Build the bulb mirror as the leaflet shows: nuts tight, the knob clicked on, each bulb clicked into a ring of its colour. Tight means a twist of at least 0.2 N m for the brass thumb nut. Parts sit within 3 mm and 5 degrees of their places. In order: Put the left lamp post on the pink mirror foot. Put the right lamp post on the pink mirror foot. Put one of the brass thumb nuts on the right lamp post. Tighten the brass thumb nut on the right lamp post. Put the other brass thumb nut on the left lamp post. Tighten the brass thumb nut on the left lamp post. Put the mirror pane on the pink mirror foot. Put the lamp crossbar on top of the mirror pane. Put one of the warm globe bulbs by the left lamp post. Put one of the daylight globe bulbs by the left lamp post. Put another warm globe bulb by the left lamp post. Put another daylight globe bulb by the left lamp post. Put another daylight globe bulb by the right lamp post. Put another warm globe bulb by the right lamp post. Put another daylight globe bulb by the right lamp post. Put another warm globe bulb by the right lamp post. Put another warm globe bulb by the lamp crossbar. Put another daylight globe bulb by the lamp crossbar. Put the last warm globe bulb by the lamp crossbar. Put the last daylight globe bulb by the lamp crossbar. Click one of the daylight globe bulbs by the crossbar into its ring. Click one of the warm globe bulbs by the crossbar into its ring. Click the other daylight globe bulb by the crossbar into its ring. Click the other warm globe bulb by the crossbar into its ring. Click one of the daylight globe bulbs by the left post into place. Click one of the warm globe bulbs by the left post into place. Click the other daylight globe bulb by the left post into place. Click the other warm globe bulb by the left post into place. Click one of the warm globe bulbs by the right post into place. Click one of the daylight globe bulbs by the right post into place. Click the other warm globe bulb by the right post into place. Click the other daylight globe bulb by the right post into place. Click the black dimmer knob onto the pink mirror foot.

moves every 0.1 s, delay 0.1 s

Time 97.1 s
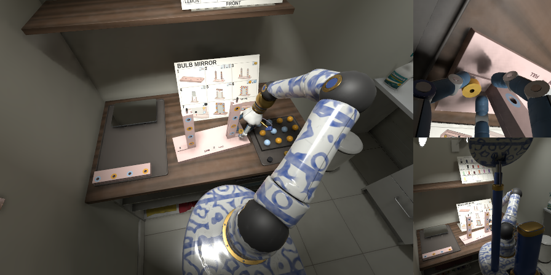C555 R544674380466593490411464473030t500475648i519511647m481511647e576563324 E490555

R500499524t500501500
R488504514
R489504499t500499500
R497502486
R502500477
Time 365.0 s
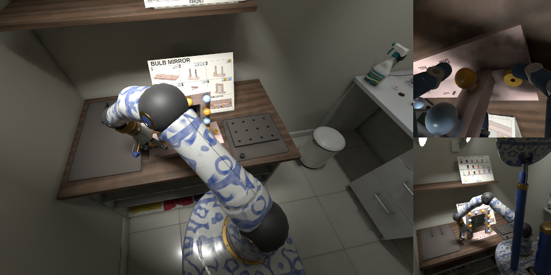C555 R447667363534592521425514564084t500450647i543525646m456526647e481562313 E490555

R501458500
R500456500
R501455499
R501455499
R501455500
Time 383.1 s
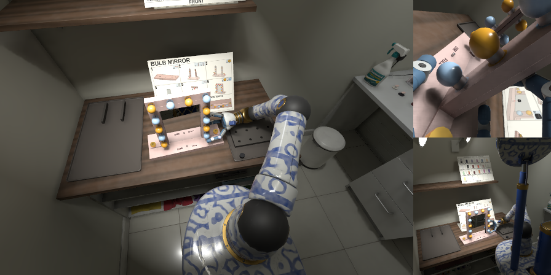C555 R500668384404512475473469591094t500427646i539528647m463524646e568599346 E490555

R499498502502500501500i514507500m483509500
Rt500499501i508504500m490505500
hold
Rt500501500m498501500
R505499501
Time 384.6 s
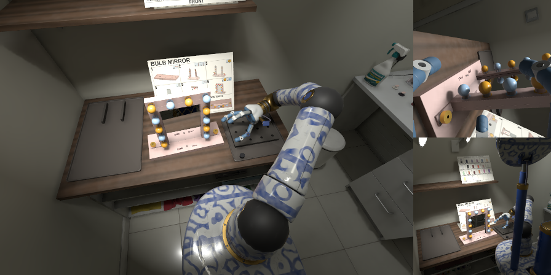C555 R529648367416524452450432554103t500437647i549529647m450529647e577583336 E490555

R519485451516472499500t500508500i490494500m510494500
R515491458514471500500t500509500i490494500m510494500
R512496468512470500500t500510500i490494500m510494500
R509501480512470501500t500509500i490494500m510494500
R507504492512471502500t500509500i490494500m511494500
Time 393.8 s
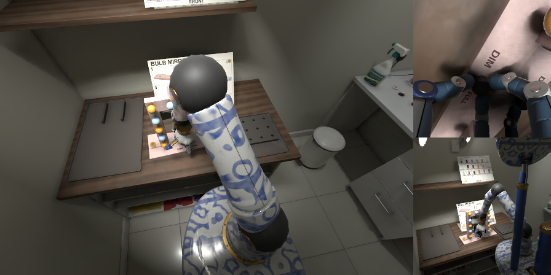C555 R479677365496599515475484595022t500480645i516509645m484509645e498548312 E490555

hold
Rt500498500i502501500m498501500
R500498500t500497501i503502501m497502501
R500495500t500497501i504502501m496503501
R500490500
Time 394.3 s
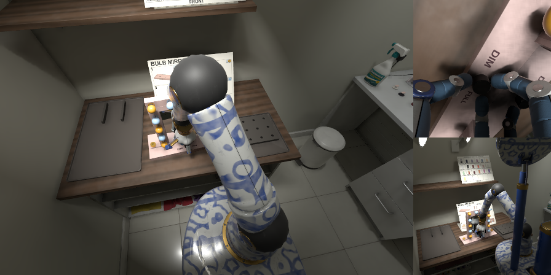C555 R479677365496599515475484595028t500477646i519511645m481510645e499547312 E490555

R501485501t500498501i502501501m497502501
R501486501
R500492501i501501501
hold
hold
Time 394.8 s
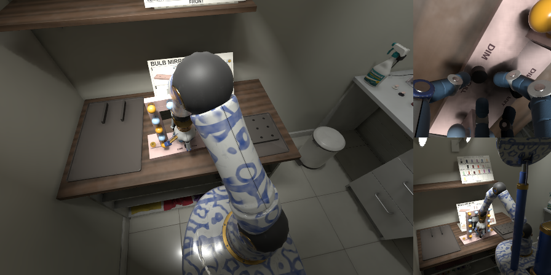C555 R479671365496599515475484595035t500474647i522513646m478513646e500545309 E490555

hold
R501502500t500505500i496497500m503498500
R500503501500501500500
R500503502t500506500i496497500m504498500
R499502502t500506500i495498500m504498500
Rt500505500i495498500m504498500
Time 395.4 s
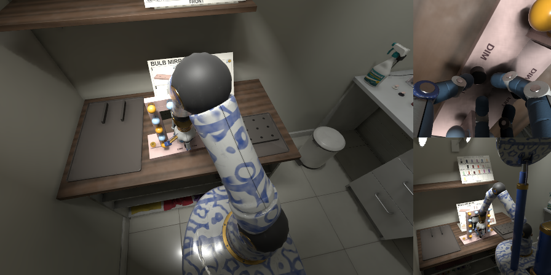C555 R479672366496599515476484596026t500480647i518510647m481511646e500545310 E490555

R500501500t500506500i495498500m504498500
R500504499t500505500i495497500m504498500
R501508499t500505500i496497500m504498500
R501509500t500505500i495497500m504498500
R500510500t500502500m504497500
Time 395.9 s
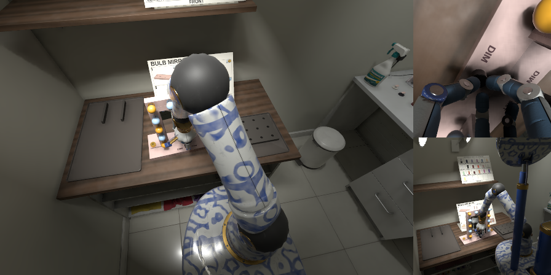C555 R479674366496599515476484596010t500489646i512507647m487508646e499546311 E490555

R499511502m504497500
R499511503i498498499m500499500
R499511503t500505498i485491491m511493493
R500511503t500514492i475485481m522488483
R500511502t500519487i468482473m529484475
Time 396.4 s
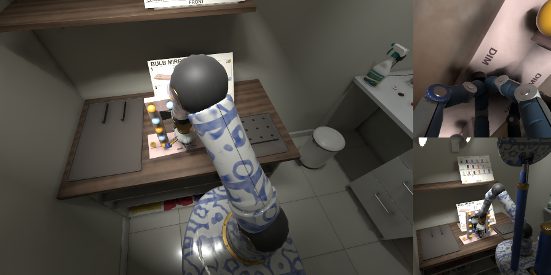C555 R479676366496599516476484596001t500496643i510505646m489504646e499547313 E490555

R501509500t500517488
R502500499t500509493i476489483m523491484
R502490498t500496501i490498495m510498495
R502482496t500482505i506507501m494507501e502490486
R503479493t500476505i514509501m487510502
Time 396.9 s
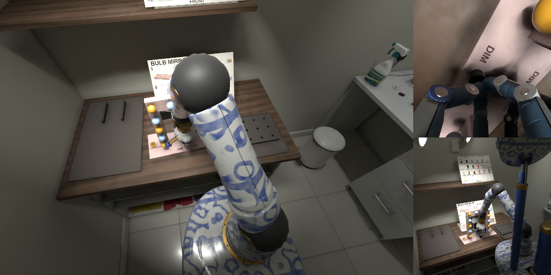C555 R479673365496599515476484596000t500497641i509504645m490502644e499546311 E490555

R501485494t500477505i515510502m486511502
R501491497
R501495498
hold
Ri501501500
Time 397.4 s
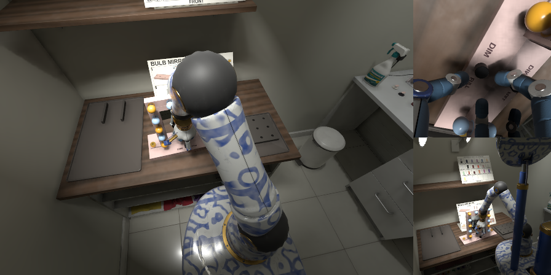C555 R480667363496599516476484596038t500473647i524513647m476513646e501542306 E490555

hold
R500499500
R500495499
R500490497
R502483492
R504477485t500498500i502501500m498501500
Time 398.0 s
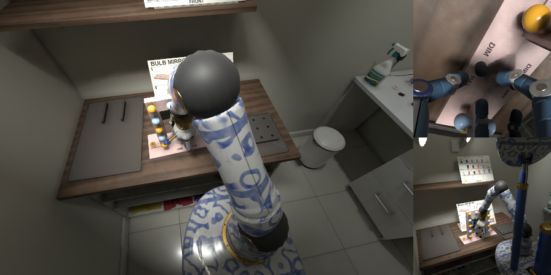C555 R480664362496599516476484596039t500472647i524514647m476514647e502541304 E490555

R506473477t500492500i507504500m493504500
R508473470t500487500i511506500m489507500
R509476467t500483500i515508500m485509500
R508480470t500482500i516509500m484510500
R506485477m488507500
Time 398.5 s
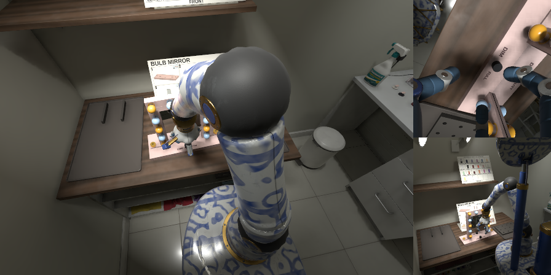C555 R483651349496599516476483596068t500457647i536521647m464521647e512532289 E490555

R504490484
R502495492
Rt500499500
hold
hold
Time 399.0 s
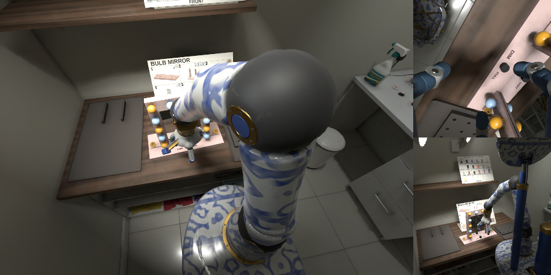C555 R485647343496599516476484596088t500448647i545526647m455526647e519529283 E490555

hold
hold
hold
hold
hold
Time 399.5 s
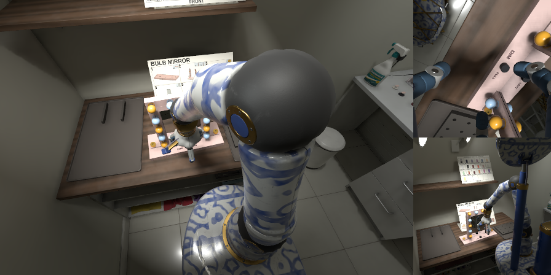C555 R485647343496599515476484596088t500448647i545526647m455526647e518529283 E490555

hold
hold
hold
hold
hold
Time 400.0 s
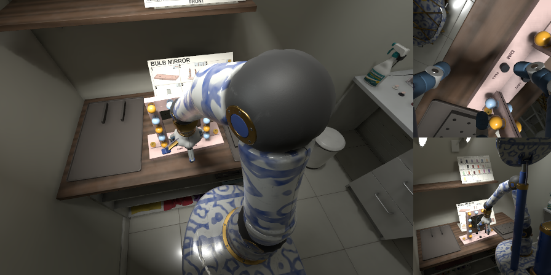C555 R485647343496599515476484596088t500448647i545526647m455526647e518529283 E490555

done
